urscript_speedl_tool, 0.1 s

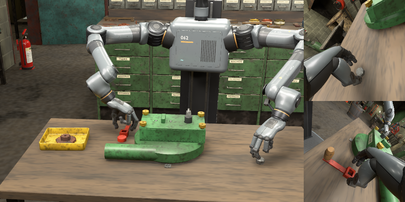R -115 717 1472, 0 100 0, 99 0 -12, 50, tips 16 13 123, 27 80 124, 6 80 125, -13 40 66. L 409 717 1254, 0 100 0, 79 0 62, 46, tips 17 -15 123, 26 -78 125, 6 -78 124, -13 -40 66. Base. Camera 763, 0 38 93, 100 0 0

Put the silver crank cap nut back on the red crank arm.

speedl(in_tool([-0.007, -0.005, 0.070, 0.00, 0.00, 0.00]), a=5) # right
rq_move(121) # right
set_thumb([0.000, 0.000, 0.000]) # right
set_index([0.000, 0.000, 0.000]) # right
set_middle([0.000, 0.000, 0.000]) # right
set_ring([0.000, 0.000, 0.000]) # right
speedl(in_tool([-0.005, -0.002, 0.083, 0.00, 0.00, 0.00]), a=5) # left
rq_move(132) # left
set_thumb([0.000, 0.000, 0.000]) # left
set_index([0.000, 0.000, 0.000]) # left
set_middle([0.000, 0.000, 0.000]) # left
set_ring([0.000, 0.000, 0.000]) # left
set_base([0.000, 0.000, 0.00])
